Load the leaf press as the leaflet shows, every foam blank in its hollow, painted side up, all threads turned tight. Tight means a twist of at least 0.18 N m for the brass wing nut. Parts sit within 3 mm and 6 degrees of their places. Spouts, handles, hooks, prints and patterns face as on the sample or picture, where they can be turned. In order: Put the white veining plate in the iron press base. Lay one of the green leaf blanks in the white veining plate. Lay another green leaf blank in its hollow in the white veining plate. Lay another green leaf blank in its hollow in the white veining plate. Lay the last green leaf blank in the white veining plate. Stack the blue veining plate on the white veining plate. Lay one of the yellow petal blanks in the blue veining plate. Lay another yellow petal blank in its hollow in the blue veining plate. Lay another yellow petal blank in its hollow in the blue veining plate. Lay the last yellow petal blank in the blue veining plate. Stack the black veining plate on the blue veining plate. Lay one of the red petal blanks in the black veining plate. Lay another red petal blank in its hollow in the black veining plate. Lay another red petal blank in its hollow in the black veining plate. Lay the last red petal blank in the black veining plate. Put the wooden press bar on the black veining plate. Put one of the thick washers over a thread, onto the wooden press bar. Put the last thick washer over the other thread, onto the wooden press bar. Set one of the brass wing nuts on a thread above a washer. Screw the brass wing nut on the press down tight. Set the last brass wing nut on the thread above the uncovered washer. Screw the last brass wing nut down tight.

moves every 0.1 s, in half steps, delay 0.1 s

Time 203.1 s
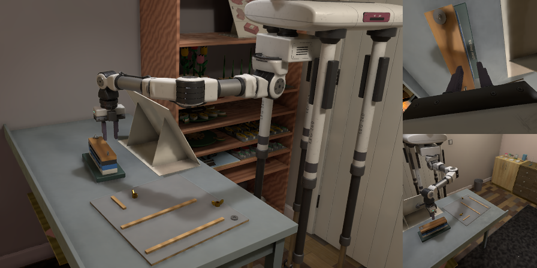C521 R418637594499600500588501547032e496574545

R588512422e583504421
R586510423e585502429
R588510422e593498434
R588508424e598498438
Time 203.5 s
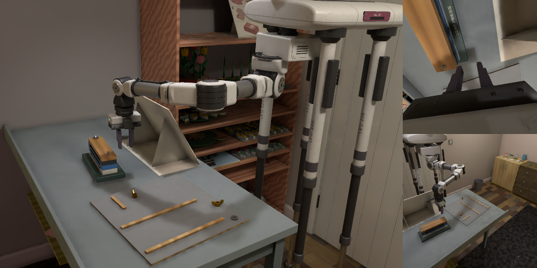C521 R436639578499600500588501547035e512573529

R589508426e598502447
R589508426e600500454
R589510426e607500459
R589508428e605498468
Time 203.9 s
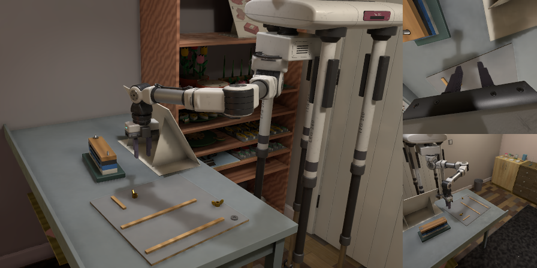C521 R456641560499600500588501547035e538573515

R589508428e607494475
R592508430e611496481
R592508430e613498488
R592508432e612498495
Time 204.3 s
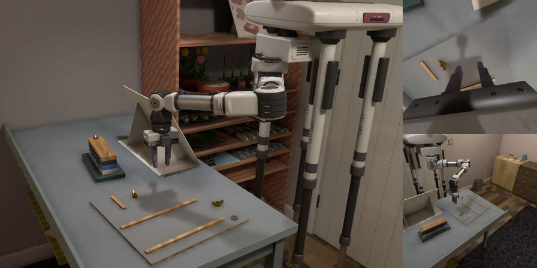C521 R472642547499600500588501547035e556572512

R592512432e614498503
R592506432
R595510433
R593506434
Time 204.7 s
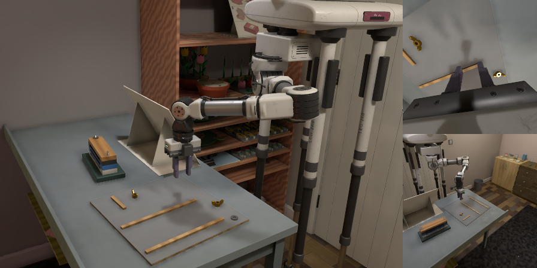C521 R494644531499600500588501547035e585572513

R593510434e600496529
R593514436500502500500e595494534
R594520437e590500537
R592526440e582504539
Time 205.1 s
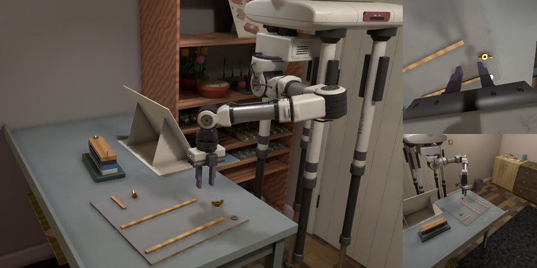C521 R510646519499600500589501546035e600572518

R587540443
R576548450
R550550467
R527546483
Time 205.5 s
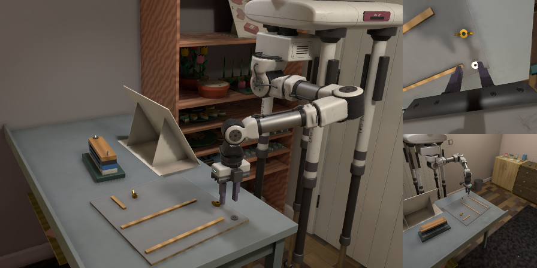C521 R528654507499600500589501546035e615574525

R509530494
hold
hold
hold
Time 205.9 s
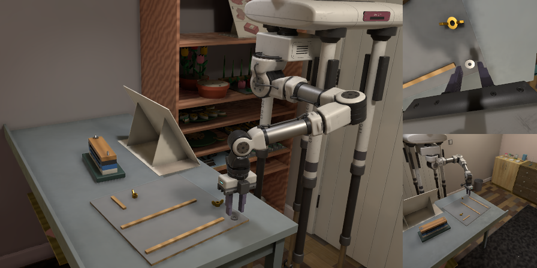C521 R532660505499600500589501546035e617578526

hold
R500512500
R500524500
R500528500
R500522500
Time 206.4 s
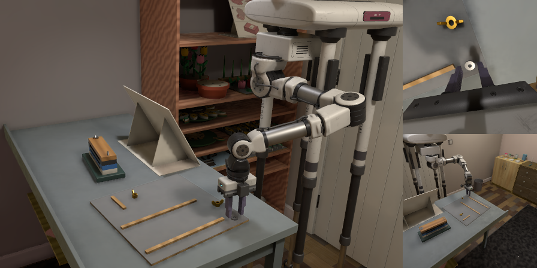C521 R532664505499600500589501546035e617580526

R500512500
hold
hold
R500500500500500500480
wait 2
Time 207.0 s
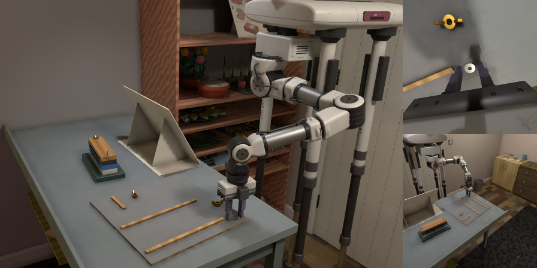C521 R532665505499600500589501546035e617581526

hold
hold
hold
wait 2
R498476500
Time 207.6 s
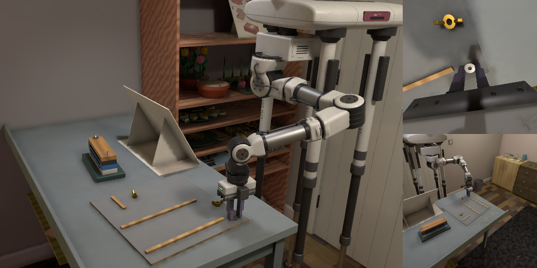C521 R532665505499600500589501546023e617581526

R493450504e499468496
R473428517e485456491
R448422531
R423432546
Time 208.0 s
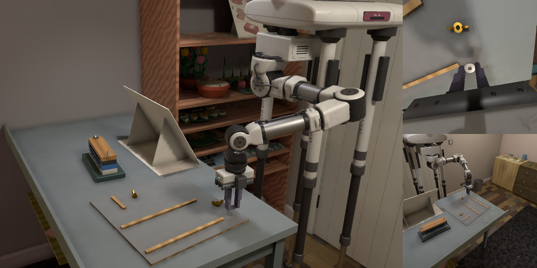C521 R528655508499600499589501546023e616576526

R408448554
R403466557e411488458
R401476558e402492461
R400482560e399494465
